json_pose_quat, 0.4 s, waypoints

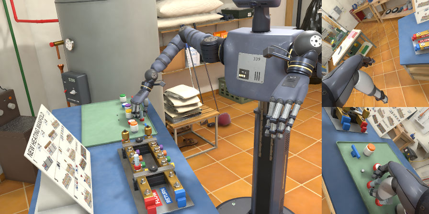R 274 -544 34, 5 0 -100, 100 2 5, 28, tips 14 26 125, 23 68 126, 6 69 125, -10 40 67, -21 39 60. L 500 300 307, 0 0 -100, -100 0 0, 96, tips 15 12 123, 21 -106 124, 4 -106 125, -13 -107 122, -28 -104 102. Base. Camera 1231 609 682, -64 -67 -38, -70 71 -8
{"right": {"position": [0.274, -0.544, 0.034], "rotation": [0.015, 0.701, 0.713, 0.017], "gripper": 0.028, "thumb": [0.014, 0.026, 0.125], "index": [0.023, 0.068, 0.126], "middle": [0.006, 0.069, 0.125], "ring": [-0.010, 0.040, 0.067], "little": [-0.021, 0.039, 0.060]}, "left": {"position": [0.500, 0.300, 0.307], "rotation": [0.000, -0.707, 0.707, 0.000], "gripper": 0.096, "thumb": [0.015, 0.012, 0.123], "index": [0.021, -0.106, 0.124], "middle": [0.004, -0.106, 0.125], "ring": [-0.013, -0.107, 0.122], "little": [-0.028, -0.104, 0.102]}, "base": [0.000, 0.000, 0.000]}

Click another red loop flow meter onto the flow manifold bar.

{"right": {"gripper": 0.019, "thumb": [0.015, 0.031, 0.125], "index": [0.023, 0.063, 0.126], "middle": [0.006, 0.064, 0.125], "ring": [-0.010, 0.041, 0.067]}}
